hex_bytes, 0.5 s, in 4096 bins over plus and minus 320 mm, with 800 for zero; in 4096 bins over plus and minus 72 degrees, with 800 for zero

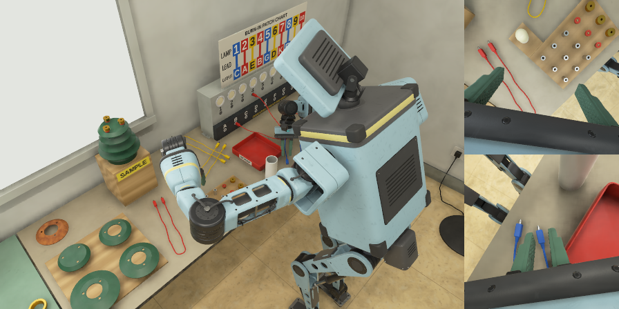R 213 1107 1193, -2 87 -50, -100 0 4, 22. L -196 956 900, 7 97 22, 96 -1 -27, 110. Base. Camera 1163, -2 68 73, 100 3 0

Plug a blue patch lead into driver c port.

7837DC8BC81C8027CFCD8800800800800800800000800800800
